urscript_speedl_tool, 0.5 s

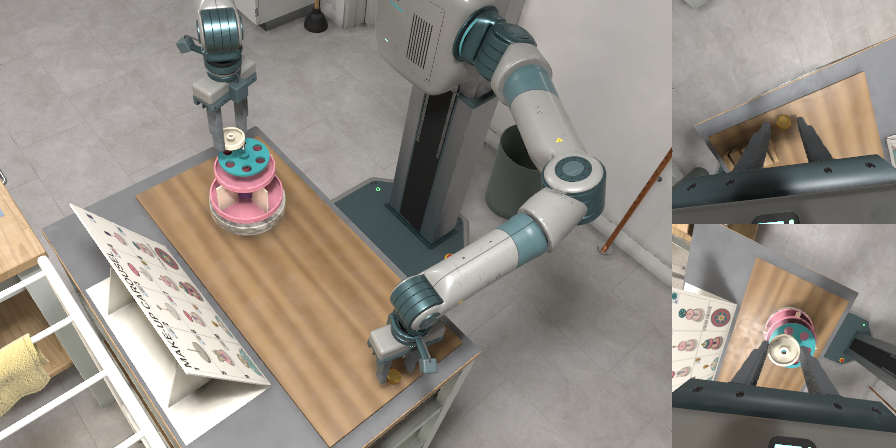R -166 921 939, 0 100 0, 59 0 81, 57. L 183 1118 514, 0 100 0, -91 0 -40, 50. Base. Camera 1175, 5 79 61, 100 -6 0

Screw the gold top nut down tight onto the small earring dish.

speedl(in_tool([-0.015, 0.030, 0.030, 0.00, 0.00, 0.00]), a=5) # right
rq_move(161) # right
speedl(in_tool([0.000, -0.001, 0.035, 0.00, 0.00, 0.00]), a=5) # left
rq_move(156) # left
set_base([0.000, 0.000, 0.000])
